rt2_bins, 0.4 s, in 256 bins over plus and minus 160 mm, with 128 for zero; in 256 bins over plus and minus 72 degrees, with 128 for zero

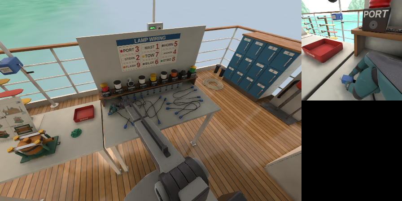R 772 182 29, -9 63 -77, 99 14 0, 0, tips 15 37 121, 16 61 122, 7 33 78, -8 29 71, -16 31 61. Base. Camera 28 136 836, 64 -31 -71, -44 -90 0

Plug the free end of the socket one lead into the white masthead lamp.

0 132 106 164 127 128 87 255 128 128 128 128 128 128 128 127 124 128 127 124 128 128 127 128 128 128
